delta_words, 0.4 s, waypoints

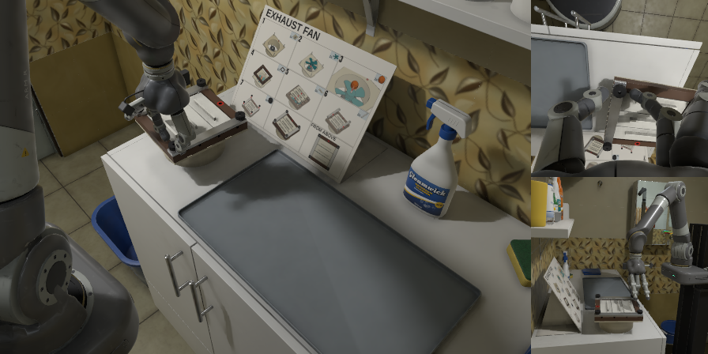R -221 673 792, -2 100 2, -70 -3 71, 35, tips 0 -30 176, 30 125 157, 0 28 178, -30 124 157. Camera 809, -1 71 70, 100 2 0

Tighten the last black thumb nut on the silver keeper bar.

R down 7 ccw 8 close 14t500509500i500500500m500492500r500500500
